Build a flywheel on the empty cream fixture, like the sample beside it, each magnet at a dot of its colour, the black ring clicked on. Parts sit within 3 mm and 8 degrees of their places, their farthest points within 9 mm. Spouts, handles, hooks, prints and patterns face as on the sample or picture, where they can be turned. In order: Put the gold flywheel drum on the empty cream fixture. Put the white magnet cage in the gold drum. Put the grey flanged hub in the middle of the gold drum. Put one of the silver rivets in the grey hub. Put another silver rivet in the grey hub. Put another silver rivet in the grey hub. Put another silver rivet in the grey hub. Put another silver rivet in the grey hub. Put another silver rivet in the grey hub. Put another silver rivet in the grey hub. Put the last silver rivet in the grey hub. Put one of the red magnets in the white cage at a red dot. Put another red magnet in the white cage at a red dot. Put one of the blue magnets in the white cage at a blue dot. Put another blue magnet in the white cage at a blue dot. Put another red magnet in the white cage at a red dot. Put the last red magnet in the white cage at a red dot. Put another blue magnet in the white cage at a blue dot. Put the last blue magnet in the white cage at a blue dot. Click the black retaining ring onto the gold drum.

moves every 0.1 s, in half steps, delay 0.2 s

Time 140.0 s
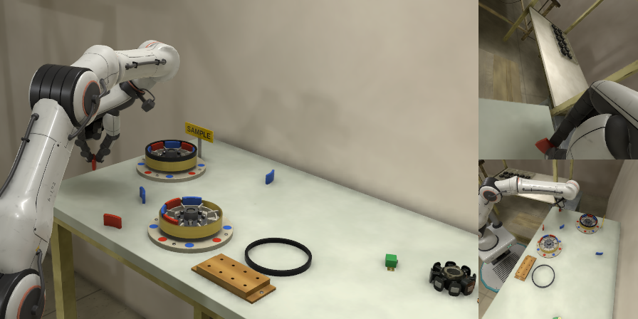C522 R420650618489597520401491490000t522555676i523578678m509563591r486558581l469558573e430580514

R584496429499530499500r500502499
R582498427499530499500
R585498427499532499500
R582498430499530499500
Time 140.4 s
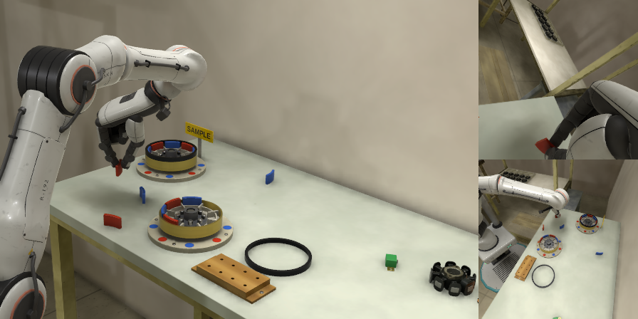C522 R439648603494597522401490514000t522555676i523578678m509564589r486560580l469559572e432569497

R584498429497530500500
R581498429497532500500
R582498430499532499500
R584498429499532499500
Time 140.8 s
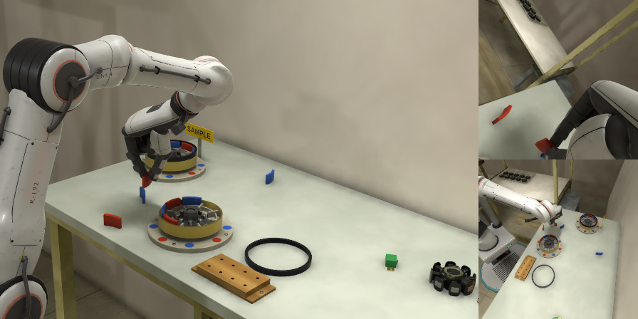C522 R457648588499597522408490537000t522555676i523578678m509564589r486561579l469559572e432564484

R582498430499530499500
R582502430499530499500
R579508433497530497500
R564518446497524497500
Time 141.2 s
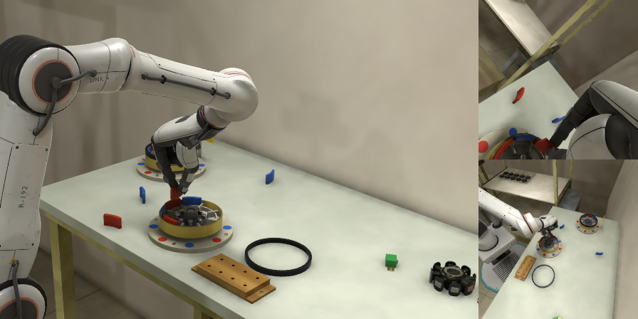C522 R478648571504597522421489561000t522555676i523578678m509564589r486561579l469559572e430561473

R548522460499518499500
R527520479499510499500
R512516489
R502508496
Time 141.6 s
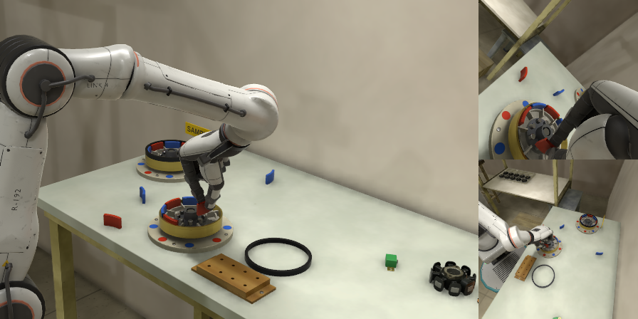C522 R490651561507598521432490572000t522555676i523578678m509564589r486561579l469559572e430561471

hold
hold
hold
hold
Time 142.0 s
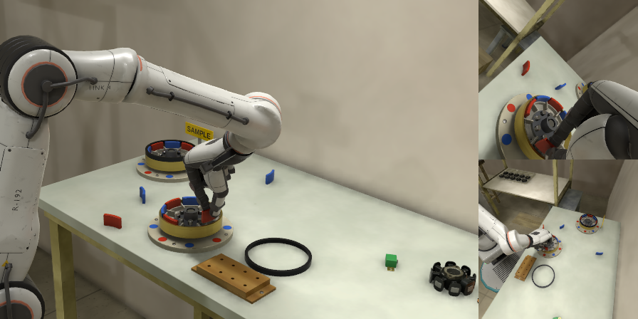C522 R492654560508598520433491573000t522555676i523578678m509564589r486561579l469559572e431561471

hold
R500500500
R500504500503502500500
R501508499
R500508497
R500508497
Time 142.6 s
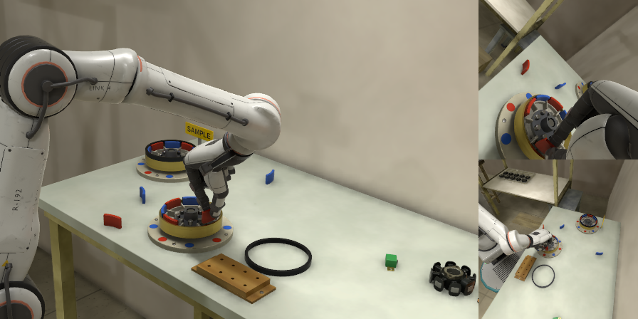C522 R492655560509597521433490574000t522555676i523578678m509564589r486561579l469559572e431561471

R500508497
R500506497
R500506497
R500506497
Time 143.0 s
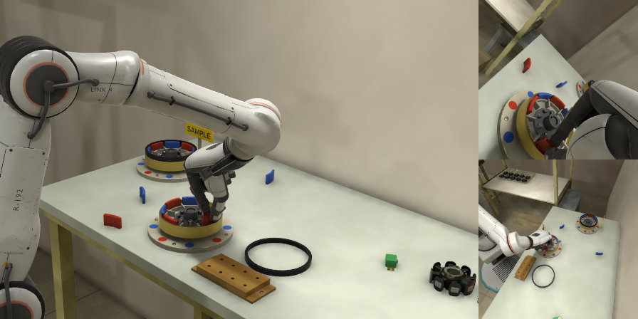C522 R492657560508597521433490574000t522555676i523578678m509564589r486561579l469559572e431561471

R499506499t502511496
hold
R499500499
hold
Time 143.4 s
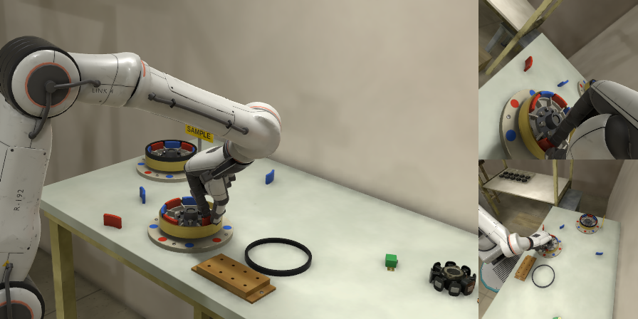C522 R492658560509597521433490574000t522555676i523578678m509564589r486561579l469559572e432561471

hold
Rt501506498i501495498
R499498499500498500500t500500501i500499500
Rt500499500i500501500
Rt500499500i500501500
R500498497t500498499i499502499
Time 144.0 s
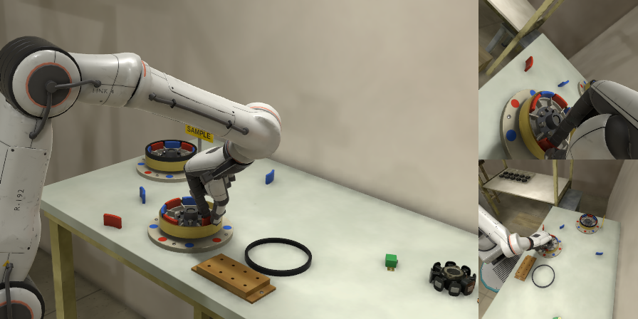C522 R492658560508597521433490573000t522554677i523579678m509564589r486561579l469559572e432562471

R500496497t500497500i499503500
R500484497t500497500i499504500
R496470498500502500500i499504500m500499506r500498505l501498505
R483462502500510500500t500498500l500498504
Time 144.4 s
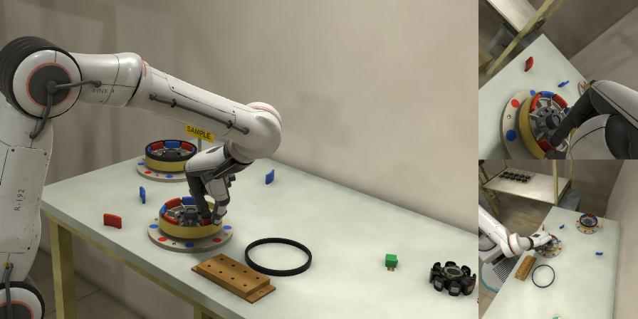C522 R492658560508597521433490573000t521551676i523581678m509564589r486561579l469559572e432562471

R467464505500520500500i500502500m500499511r500496506l501498508
R451470508500530497500m500500506r500498507l500499505
R441478512501536499500m500501505r500499506
R437486513501538499500t500499501m500500503r500501505l500500502
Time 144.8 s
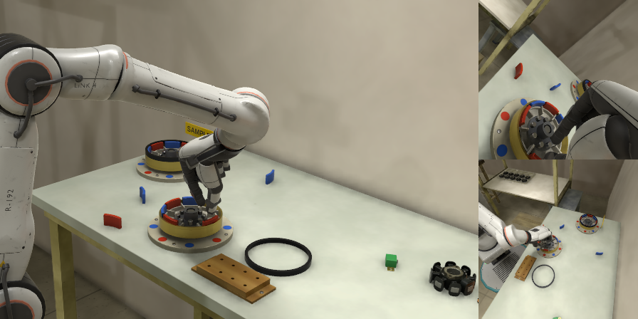C522 R488651561510598520441490580003t521549676i522585678m509562599r486557586l469556579e426560468

R437492513500538500500m500500503r500500503l501500502
R437496513501538499500m500500503r500500503l501500502
R437498513501538499500m500500503l501500502
R441498512501536499500l500500502
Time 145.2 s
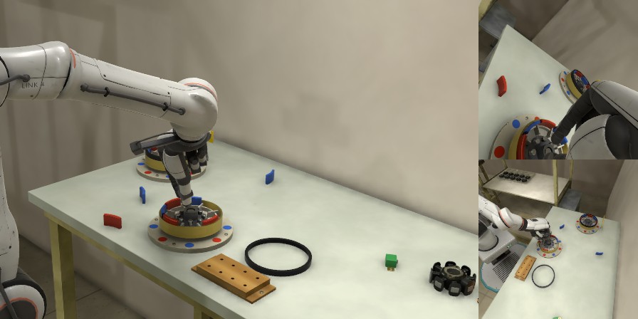C522 R475649564516598515466492594004t521548677i523585678m509562603r486557592l469556582e411559457

R448498511501532499500l500499502
R454498511501528501500
R460500509501526501500
R463502509500524500500
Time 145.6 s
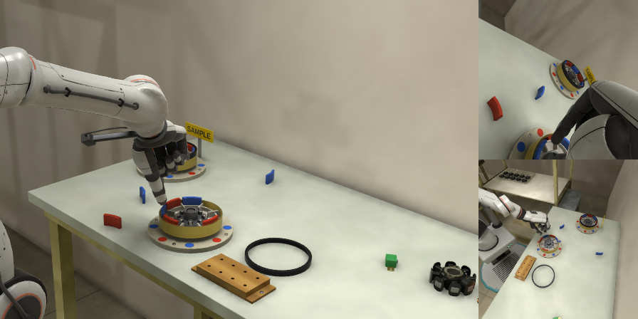C522 R463649566520597509491492599004t521548677i523585678m509562605r486557594l469555584e404560445

R463502509501522499500
R464504508501522501500
R464506508501522501500
R465508509500522500500
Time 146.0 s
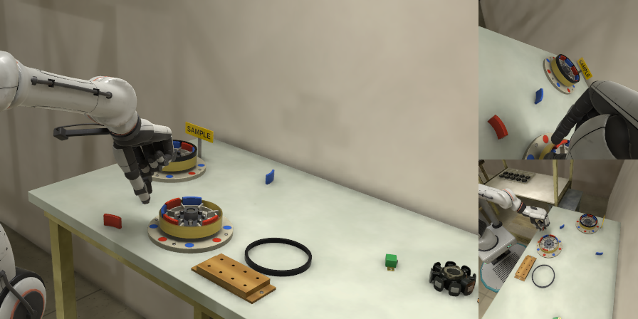C522 R455650568522597506509492599004t521548677i523585678m509562605r486557594l469555585e405561439

R464510508500524500500
R463516509500526500500
R461520510500526500500
R464526511500524500500
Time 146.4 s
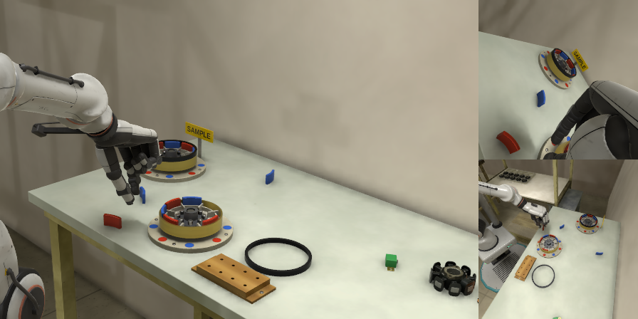C522 R447652570522597502526492596004t521548677i523585678m509562605r486557594l469555585e409561438

R468534509501522501500
R478534506501516501500
R490524501
R496512498
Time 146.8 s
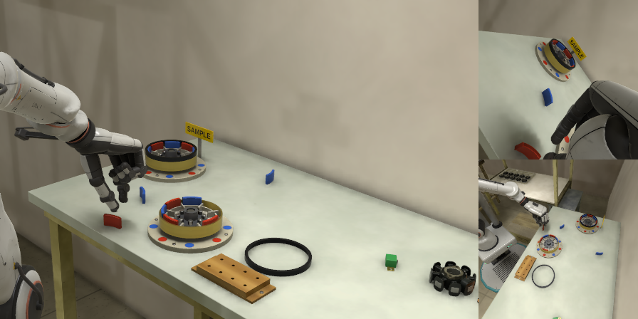C522 R440658572522598498542492590004t521548677i523585678m509562605r486557594l469555585e413560443

R500504497500500500500
hold
R501498499
hold
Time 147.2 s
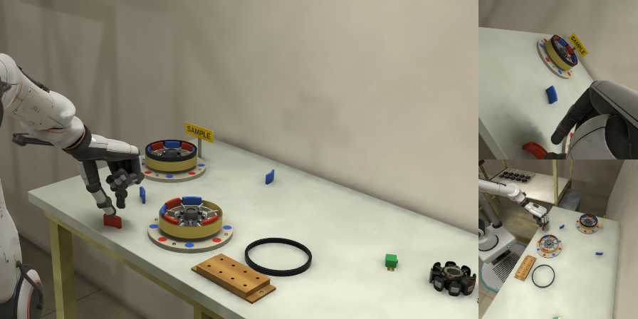C522 R439661572522597497544492589004t521548677i523585678m509562605r486557594l469555585e413560446

R499502501
R494508502
R491516502
R491522502t500503500i499501501
R494522502t500506500i500497501
R497518500i500496500
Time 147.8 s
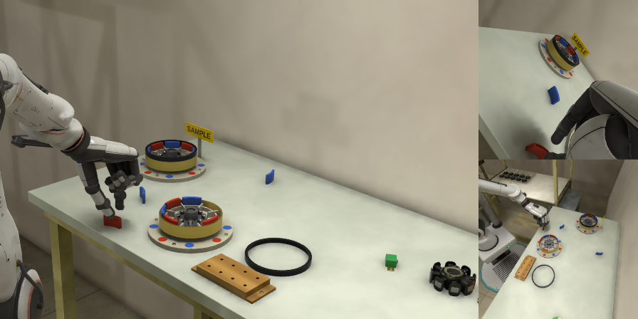C522 R438663573522597497544492589004t521548677i523585678m509562605r486557594l469555585e414559448

R499510499t500502499
R500504497t500505498i501495498m500500499r500500499l501500499
Rt500501500i500497500m499500500r499500500l501500500
Rt500504499i500497499m500500499r500500499l500500499
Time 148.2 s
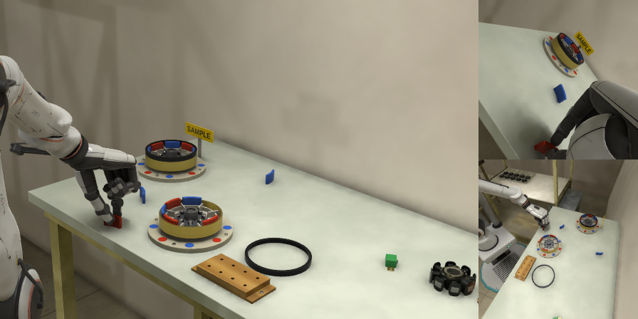C522 R437667573522597497544492589000t521553677i523582678m509562605r486557594l469555585e414559450

Rt501508498i501493498m500500496r500501496l500501497
Rt501512496i502490496r500500496l501501496
R501494499m500500495r500500496l501501496
R501486499i502490497m500500496r500500496l501501496
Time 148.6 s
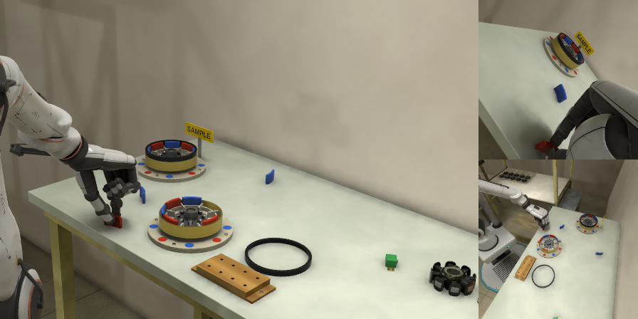C522 R437667573522597498544492589000t522555676i523579678m509562602r486557591l470556582e414559450

R503470497m500500496r500501496
R506456498m500500496r500501496l501501497
R520440501499504501500m500500496r500501496l500501497
R537426505499508501500m500500496r500501496l500501497
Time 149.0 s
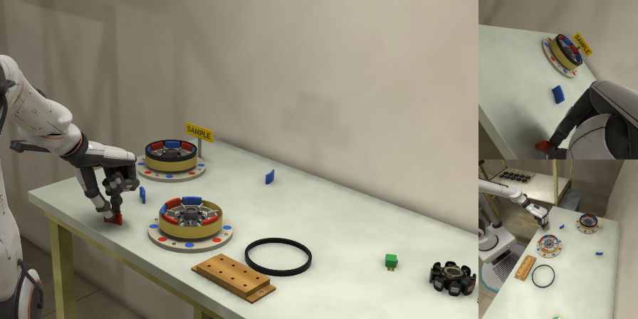C522 R437664573522597498544492589000t522556676i524579678m509563598r486557586l470557578e414559449

R560434508500512500500m500500496r499501496l500501497
R582458511500516500500m500500496r499501497l500501497
R600480513500520500500
R604492515501520499500m500501498r500502499
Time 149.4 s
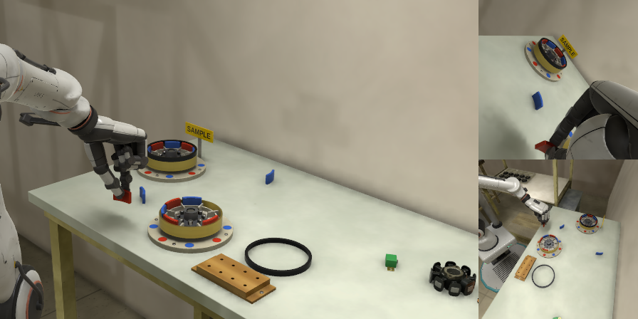C522 R444650575521598496549493587000t522556676i524579678m509563593r486559582l470558574e413560446

R604498515500520497500
R605500514500522497500
R605500514502522496500
R601502512502520496500
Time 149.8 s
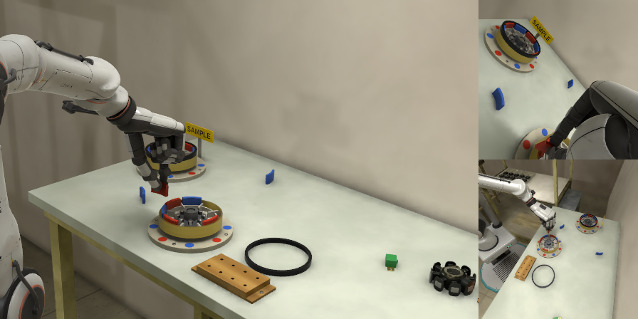C522 R465648578520598493561494579000t522556676i524579678m509564590r486560580l469559572e413559455

R582512511502516496500
R559526507502512496500
R534528505
R514522501500504497500
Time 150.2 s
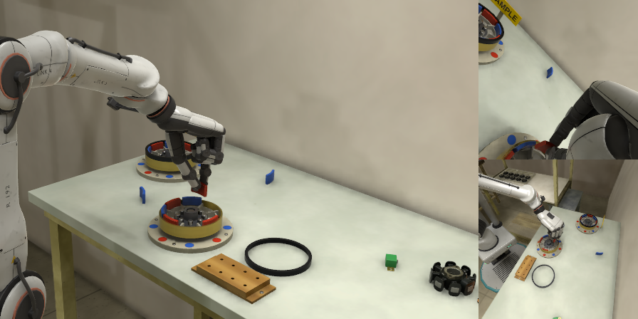C522 R486649581518598490572493570000t522556676i524579678m509564590r486560580l469559572e417559467

R503512497
R500504497501500499500
hold
hold
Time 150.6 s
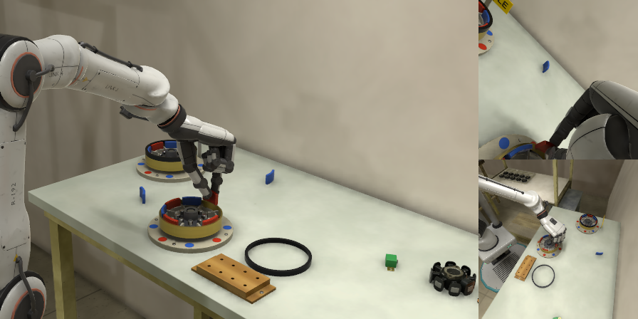C522 R491654581519598489574493567000t522556676i524579678m509564590r486560580l469559572e419560471

hold
R497500497500500497500
R497504497502498496500
R499508496
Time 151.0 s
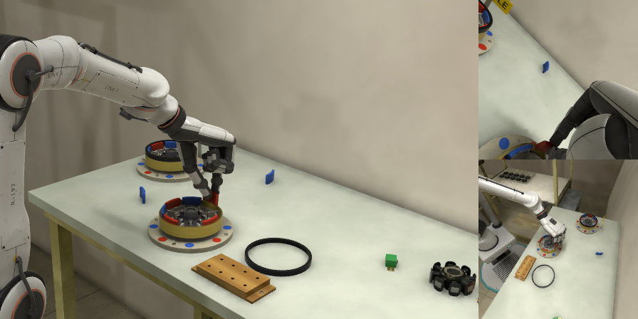C522 R491654581520597490574492567000t522556676i524579678m509564590r486560580l469559572e419560471

R502508496501500499500t502510497r499501499
R501508499
R500508500
R500508497
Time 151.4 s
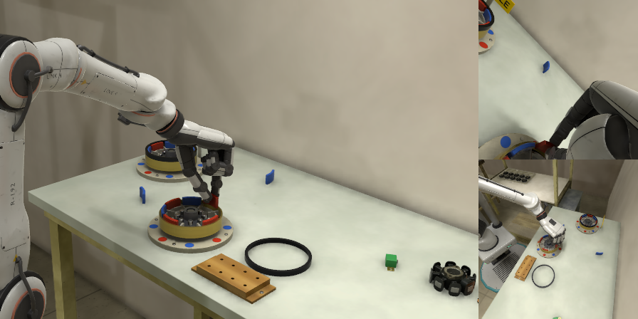C522 R491656581521597491573490567000t522556676i524579678m509564590r486561579l469559572e418560471

R500506497
R501506499
R501506499
R500504497
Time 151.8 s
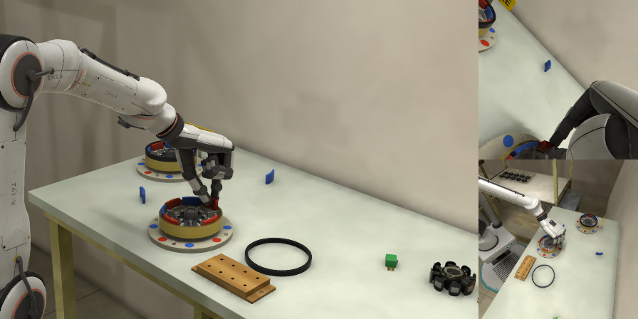C522 R491658581521597491573490567000t522556676i524579678m509564590r485561579l469559572e419560471

hold
hold
Ri501491497
R500498497500498500500t500504499i500496499
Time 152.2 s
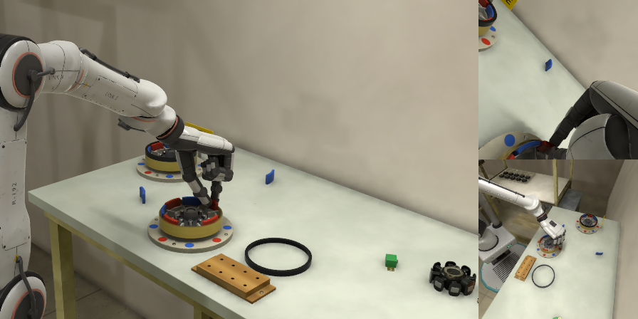C522 R491659581521597491573490567000t522556676i524578678m509564590r485561579l469559572e419560472

Rt500499500i500501500
Rt500499500
Rt500498500i500502500
R500496497t500498500i500502500
R500484497t500497500i499504500
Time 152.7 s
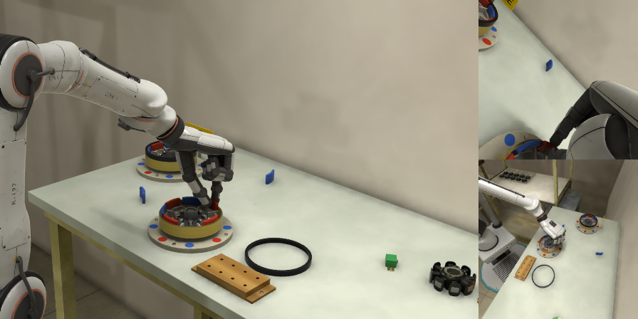C522 R491659581521597491573490568000t522554676i524580678m509564590r485561579l469559572e419560472

R497470500t500496500i499503500m500500503r500499502l500499502
R485460508501506501500m500501506r501495505l501496504
R468460518504512504500t500498500i500501500m500498509r501497508l500497507
R446468532505520506500t500498500i500501500m500499505r501499505l500499505
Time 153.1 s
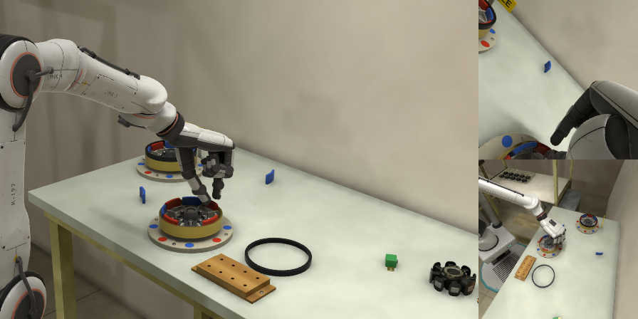C522 R490655582521597491573490568002t522550676i523584678m509564591r486560581l469558573e418560471

R431480540507526507500m500497507r500500503l501500503
R422490545508528509500i499501500m499498506r499500503l501500502
R421498543508528509500l501500502
R419506545509528508500m500501503r500500503l501500502
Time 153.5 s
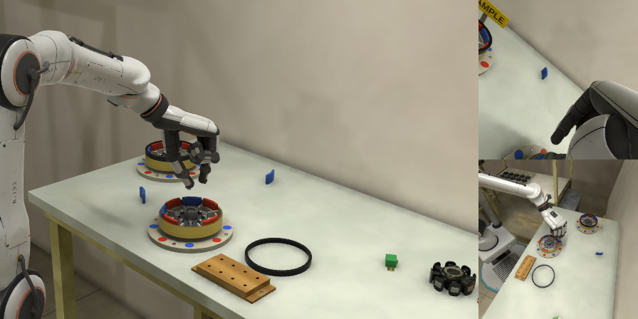C522 R480649588517598493582490557004t521548676i523585678m509562599r487557587l469556579e418560473

R422514545509528508500r500500503l501500502
R426524544509528508500r500500503l500500503
R432532538508524506500r500500503
R447538528507518505500l500500502
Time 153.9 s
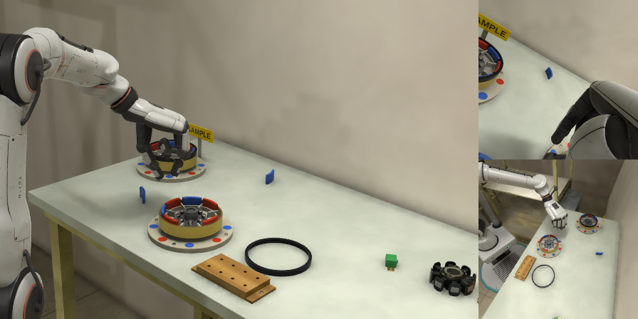C522 R463651598510599497592492537004t521548676i522586678m509561605r486557591l470556582e416562483

R466538519504512504500
R485528508503506503500
R496518501
R499506499
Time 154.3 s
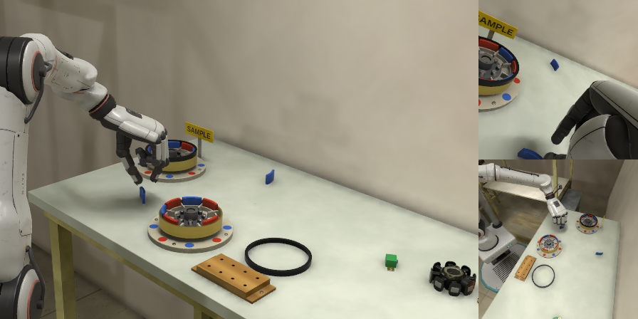C522 R451658605507600500597493522004t521548676i522585678m509562605r486557594l469556584e414566493

hold
hold
hold
R499504501
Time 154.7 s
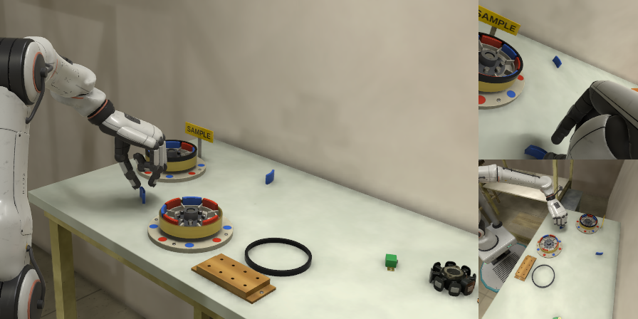C522 R450661606507600501597493522004t521548676i522585678m509562605r486557594l469556585e414566494

R498512507
R498520510
R498522507t500502500i500498500
R498520504t500504500i501496500
R499516501i501496500
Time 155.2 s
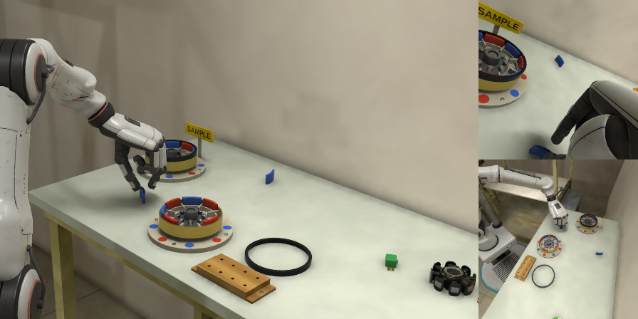C522 R450664607507600501597493522004t521548676i522585678m509562605r486557594l469556585e414567496

Rt500504500i501496500
R500500497t500499500i500499500
Rt500503499i500496499m500500499r500500499l501500499
Rt500501500i500498500m499500501r499500500l501500500
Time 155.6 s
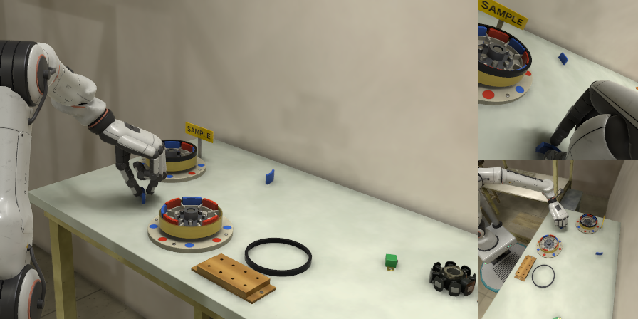C522 R449667608507600501597493522000t522552676i523581678m509562605r486557594l469556585e414568498

Rt500503500i500496500
Rt500499500i500499500m500500501
Rt500504498i500495498m500500497r500500498l500500498
Rt501509497i502491496m500499495r501500496l501500496
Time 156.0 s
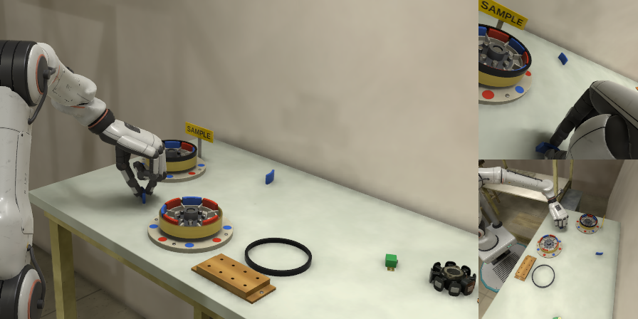C522 R449667608507600501597493522000t522553676i523579678m509561605r485557594l470556584e414568498

Rt501511497r501500496
R500494497t501511497i502492497m500500495r500500496l501501496
R500486497m500500495r500500496l501501496
R502472496i501491497r500500496
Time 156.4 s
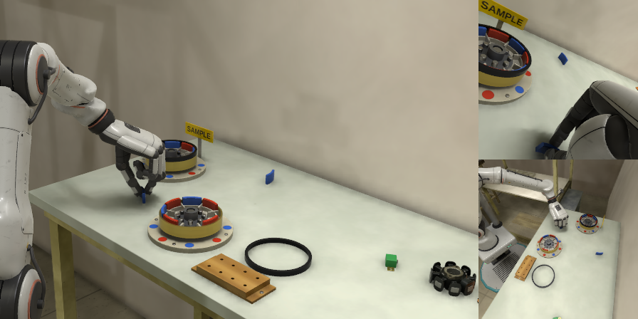C522 R449667608507600501597493522000t522554676i524577677m509561601r486557590l470556581e414568498

R506458492500502500500m500500496r500501496l500501497
R522446480500504500500m501500496r500501496l500501497
R542436466500506500500
R560436450500510500500i501490497m500501496r499501497l500501497
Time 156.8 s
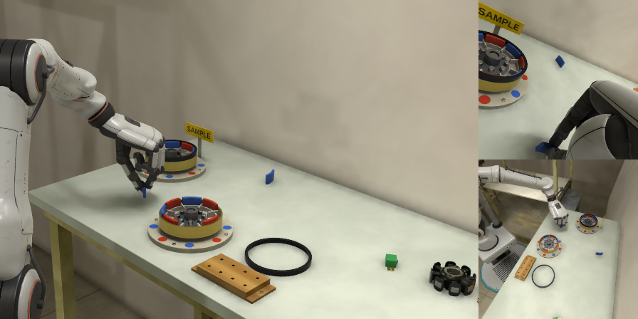C522 R450662608507600501597493521000t522555676i524577677m509561596r486557585l470557577e414567496

R572448439500514500500
R579460433500514500500
R582472433500514500500m500502498r500502499l500501499
R585482430499516499500
